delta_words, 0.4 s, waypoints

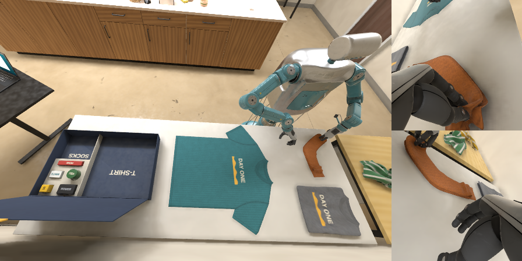R 716 952 483, 0 100 0, 80 0 -59, 49, tips 15 15 124, 21 79 125, 4 78 125. L 1075 1009 543, 14 99 10, 80 -17 57, 0, tips 15 -37 126, 22 -50 126, 5 -51 125. Base. Camera 1049, 5 87 49, 100 -6 0

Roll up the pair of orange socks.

Rt500500500i500501500m500500500 L left 11 up 7 near 7 tipaway 5 tipright 6t504468486i497520491m500508495 B500500500
